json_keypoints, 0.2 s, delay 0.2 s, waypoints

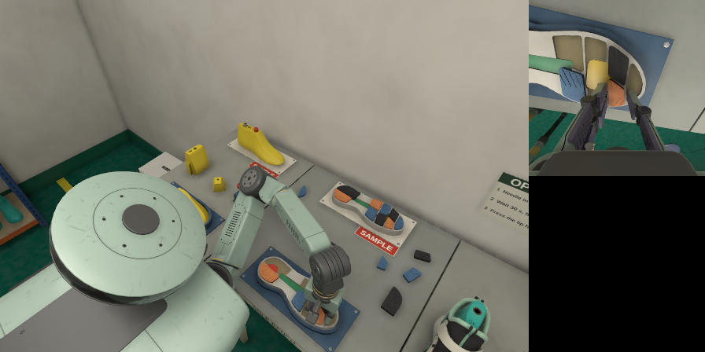R 408 -228 54, 0 -1 -100, 20 -98 1, 33. Base. Camera 56 -383 916, 52 50 -69, 67 -74 -3
{"arm": {"points": [407.7, -227.7, 174.5, 402.6, -202.5, 54.3, 413.0, -254.1, 54.6]}, "base": [0.0, 0.0, 0.000]}

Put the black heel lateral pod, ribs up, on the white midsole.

{"arm": {"points": [451.5, -247.5, 211.5, 464.7, -230.2, 87.7, 474.6, -303.1, 101.2]}, "base": [0.0, -0.1, 0.000]}
